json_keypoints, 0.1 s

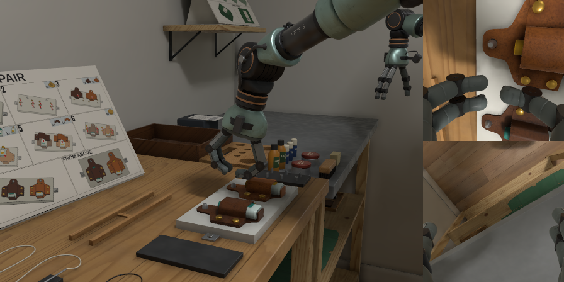R 546 -237 154, 0 0 -100, 0 100 0, 126, tips 0 -75 146, 12 74 147, -12 74 147. L 362 567 59, 21 12 -97, -84 -49 -24, 12, tips 0 15 129, 12 -14 131, -12 -14 130. Base. Camera -329 1079 326, 81 -54 -22, -56 -83 0
{"right": {"points": [546.2, -236.2, 273.6, 546.0, -309.6, 153.8, 546.0, -163.5, 153.5], "thumb": [0.0, -74.9, 145.6], "index": [11.5, 73.6, 146.7], "middle": [-11.5, 73.6, 146.7]}, "left": {"points": [336.9, 552.3, 175.8, 349.0, 559.0, 55.6, 375.7, 574.6, 63.4], "thumb": [0.0, 15.3, 129.4], "index": [11.5, -13.6, 130.7], "middle": [-11.5, -13.6, 130.3]}, "base": [0.0, 0.0, 0.000]}

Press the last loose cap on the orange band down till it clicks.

{"right": {"points": [546.3, -236.1, 273.4, 545.9, -309.5, 153.5, 545.9, -163.4, 153.2]}, "left": {"points": [336.5, 547.4, 179.5, 344.5, 552.2, 58.4, 376.4, 570.8, 67.2], "thumb": [0.0, 19.3, 129.4], "index": [11.5, -18.6, 130.6], "middle": [-11.5, -18.6, 130.3]}}
